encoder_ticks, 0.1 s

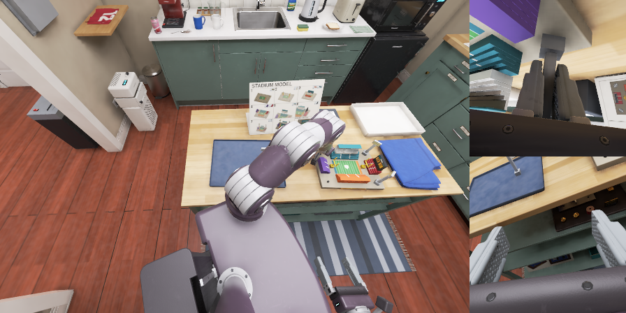R joints 31 54 23 139 -85 -63 152, 249 -87 195, 29 87 -39, 90 -38 -19, 94. L joints 15 60 37 57 13 -13 -9, 611 346 64, 60 23 -77, -35 94 0, 15. Torso joints 840. Base. Head 67 60. Camera -49 44 864, 20 47 -86, 92 -38 0
2402,2662,2315,3633,1080,1326,3775,94,2224,2728,2465,2700,2200,1896,1947,15,840,0,0,2048,2815,2730

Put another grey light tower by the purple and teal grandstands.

2401,2662,2315,3633,1080,1326,3776,94,2224,2728,2468,2701,2198,1891,1947,30,840,0,0,2048,2814,2730
